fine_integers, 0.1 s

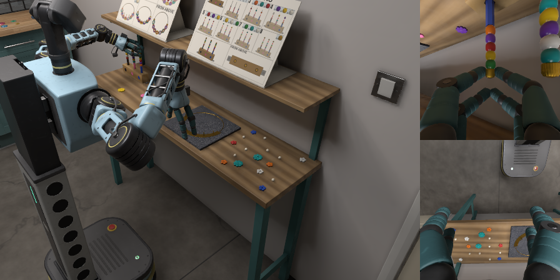R 251 -349 1072, 0 0 -100, 0 100 0, 112, tips 19 -66 131, 19 66 131, -19 66 131, -19 -66 131. L 627 475 974, 72 -51 -47, 58 81 0, 9, tips 18 13 131, 19 -12 131, -19 -6 129, -19 7 129. Base. Camera -314 -1143 1706, 54 61 -58, 75 -66 1
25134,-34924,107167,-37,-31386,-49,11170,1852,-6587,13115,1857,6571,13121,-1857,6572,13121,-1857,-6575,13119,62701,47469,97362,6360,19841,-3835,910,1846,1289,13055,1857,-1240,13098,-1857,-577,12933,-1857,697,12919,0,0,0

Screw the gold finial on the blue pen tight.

25053,-34954,107173,-39,-31385,-56,11170,1852,-6583,13117,1857,6567,13123,-1857,6567,13123,-1857,-6567,13123,62629,47468,97459,6374,19843,-3814,1419,1846,1589,13055,1857,-1640,13098,-1857,-977,12933,-1857,1097,12919,-1,15,-2
